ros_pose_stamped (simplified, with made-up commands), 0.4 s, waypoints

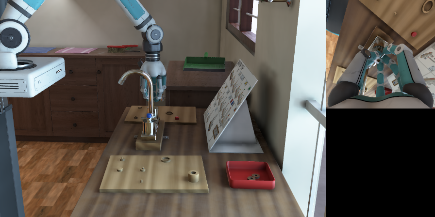R 515 222 940, 0 0 -100, 96 -29 0, 14, tips 0 -11 146, 22 -7 146, 6 9 146, -15 19 146, -23 -7 146. Base. Camera 678 -1242 1352, -8 95 -30, 100 8 0
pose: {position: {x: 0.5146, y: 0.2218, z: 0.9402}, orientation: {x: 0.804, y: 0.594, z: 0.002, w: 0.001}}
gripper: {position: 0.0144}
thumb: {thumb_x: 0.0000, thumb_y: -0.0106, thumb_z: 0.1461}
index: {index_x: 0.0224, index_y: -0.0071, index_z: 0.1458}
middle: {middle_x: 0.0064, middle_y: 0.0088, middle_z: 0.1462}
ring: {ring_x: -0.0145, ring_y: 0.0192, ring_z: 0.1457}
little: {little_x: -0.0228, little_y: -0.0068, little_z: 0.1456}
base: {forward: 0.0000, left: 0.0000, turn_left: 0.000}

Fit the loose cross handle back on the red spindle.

pose: {position: {x: 0.5145, y: 0.2228, z: 0.9364}, orientation: {x: 0.804, y: 0.594, z: 0.002, w: 0.001}}
gripper: {position: 0.0001}
thumb: {thumb_x: 0.0000, thumb_y: 0.0007, thumb_z: 0.1398}
index: {index_x: 0.0071, index_y: -0.0030, index_z: 0.1385}
middle: {middle_x: -0.0037, middle_y: -0.0036, middle_z: 0.1368}
ring: {ring_x: -0.0043, ring_y: 0.0089, ring_z: 0.1394}
little: {little_x: -0.0066, little_y: -0.0055, little_z: 0.1373}
base: {forward: 0.0002, left: 0.0000, turn_left: 0.000}
